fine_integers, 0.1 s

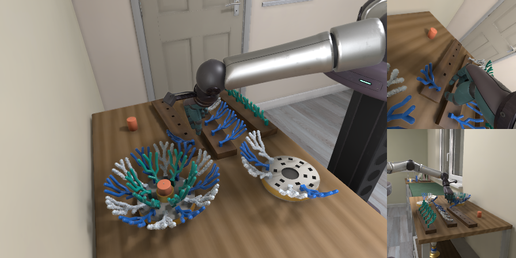R 614 -63 80, -5 -1 -100, 6 -100 0, 11, tips 15 29 125, 15 65 126, 7 44 74, -10 40 66, -22 40 59. Base. Camera 810 531 508, -25 -78 -57, -94 34 -6
61366,-6286,7966,31350,979,-809,1100,1484,2852,12470,1526,6528,12593,655,4375,7401,-1013,4037,6628,-2165,3959,5939,0,0,0

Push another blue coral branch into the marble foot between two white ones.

62281,-6187,5769,31387,1042,-784,1077,1496,2832,12473,1516,6550,12593,652,4370,7405,-1021,4023,6559,-2117,3960,5902,-14,2,0
